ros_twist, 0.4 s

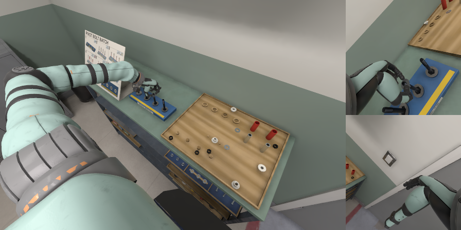R 405 -350 507, 0 0 -100, 100 0 0, 81, tips 13 -10 103, 18 89 104, 3 90 105. L 430 496 88, -2 -5 -100, -98 22 1, 8, tips 14 -23 91, 15 -53 92, 5 -34 54. Base. Head 40 47. Camera 98 52 582, 45 44 -77, 64 -76 -6

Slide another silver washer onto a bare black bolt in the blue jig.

right_twist: {linear: {x: 0.000, y: -0.001, z: 0.000}, angular: {x: 0.00, y: 0.00, z: 0.00}}
right_gripper: {position: 0.081}
right_thumb: {thumb_x: 0.000, thumb_y: 0.000, thumb_z: 0.000}
right_index: {index_x: 0.000, index_y: 0.000, index_z: 0.000}
right_middle: {middle_x: 0.000, middle_y: 0.000, middle_z: 0.000}
left_twist: {linear: {x: 0.000, y: -0.002, z: -0.016}, angular: {x: -0.30, y: 0.04, z: 0.00}}
left_gripper: {position: 0.000}
left_thumb: {thumb_x: 0.000, thumb_y: 0.000, thumb_z: 0.000}
left_index: {index_x: 0.000, index_y: 0.000, index_z: 0.000}
left_middle: {middle_x: 0.000, middle_y: 0.000, middle_z: 0.000}
cmd_vel: {linear: {x: 0.000, y: 0.000}, angular: {z: 0.000}}
head: {pan: 0.00, tilt: 0.00}
